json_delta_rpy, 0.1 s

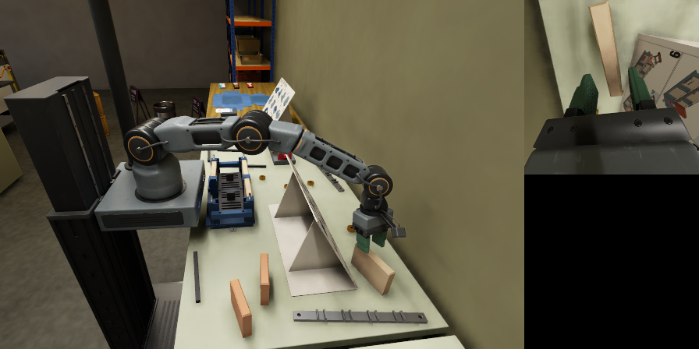R 673 -232 119, 7 -18 -98, -94 -34 0, 46. Base. Camera 307 -779 682, 9 86 -51, 100 -9 2

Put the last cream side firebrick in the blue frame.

{"arm": {"position": {"x": 0.0, "y": 0.4, "z": -3.0}}}
